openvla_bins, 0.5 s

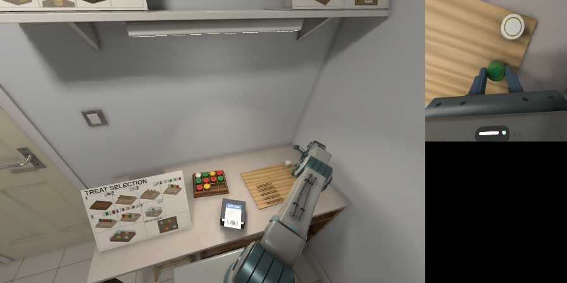R 529 186 1034, -10 66 74, 79 -40 47, 34. Base. Head -14 40. Camera 856, 0 -77 -64

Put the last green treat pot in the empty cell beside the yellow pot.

127 114 116 128 128 128 3 128 128 128 128 128
